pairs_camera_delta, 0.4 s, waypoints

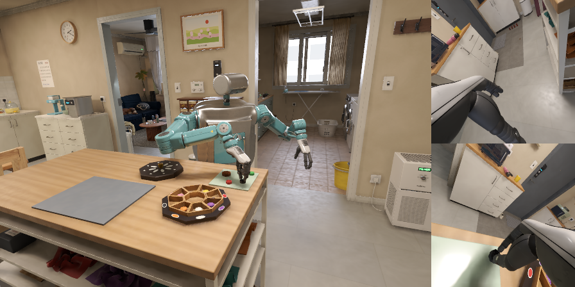R 119 147 1034, 4 96 28, 56 21 -80, 2, tips 16 34 125, 16 58 126, 6 44 64. L 511 111 1409, -2 89 45, -29 -43 85, 96, tips 15 12 123, 21 -106 124, 4 -106 125. Base. Camera 1337, -4 -96 -28

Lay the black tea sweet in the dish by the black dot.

R: position x=-53 y=-15 z=-34 rotation rx=-0.4 ry=-7.1 rz=-2.0 grip=-2 thumb thumb_x=+1 thumb_y=+9 thumb_z=-3 index index_x=+1 index_y=-8 index_z=-2 middle middle_x=+0 middle_y=+1 middle_z=-2 | L: position x=+0 y=+0 z=+0 | base forward=+0 left=+0 turn_left=+0.0
